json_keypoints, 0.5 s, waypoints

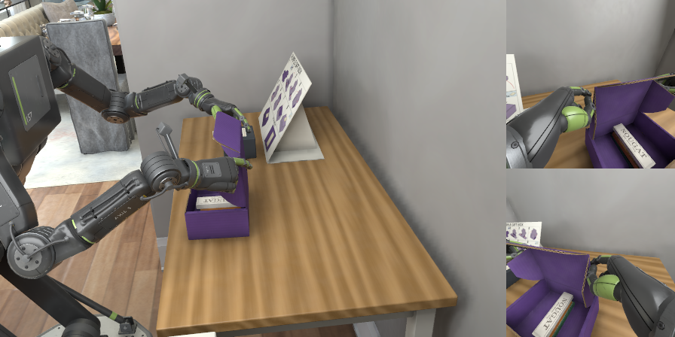R 550 -109 172, 8 71 -70, 98 8 19, 0, tips 33 78 94, 29 110 122, 6 40 64, -10 38 59, -22 37 55. L 554 139 175, 8 -71 -70, -97 10 -22, 0, tips 33 -78 95, 29 -110 122, 5 -40 64, -10 -38 59, -22 -37 54. Base. Camera 621 -1114 701, 0 89 -45, 100 -3 -6
{"right": {"points": [540.4, -193.6, 256.5, 540.3, -109.6, 170.2, 559.8, -108.1, 174.0], "thumb": [32.6, 77.8, 94.4], "index": [28.5, 109.8, 121.5], "middle": [5.8, 40.0, 64.1], "ring": [-9.9, 37.9, 58.9], "little": [-22.1, 37.2, 54.9]}, "left": {"points": [543.8, 223.9, 259.5, 544.2, 140.2, 173.0, 563.7, 138.2, 177.3], "thumb": [32.5, -78.1, 94.6], "index": [28.6, -110.1, 121.6], "middle": [5.5, -40.2, 63.9], "ring": [-10.1, -37.5, 58.7], "little": [-21.9, -37.5, 54.4]}, "base": [0.0, 0.0, 0.000]}

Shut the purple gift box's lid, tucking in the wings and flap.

{"right": {"points": [517.8, -183.3, 235.4, 523.6, -93.5, 155.4, 542.7, -91.9, 161.1], "thumb": [32.3, 78.3, 94.7], "index": [28.8, 110.1, 121.4], "middle": [5.8, 39.6, 64.1], "ring": [-9.9, 38.0, 58.9], "little": [-21.7, 37.0, 55.4]}, "left": {"points": [520.0, 214.8, 237.0, 526.8, 124.8, 157.3, 545.7, 122.9, 163.6], "thumb": [32.9, -77.8, 94.5], "index": [29.3, -110.3, 121.1], "middle": [5.4, -39.9, 63.8], "ring": [-10.0, -37.3, 59.2], "little": [-21.7, -37.0, 55.0]}, "base": [0.1, -0.2, 0.000]}
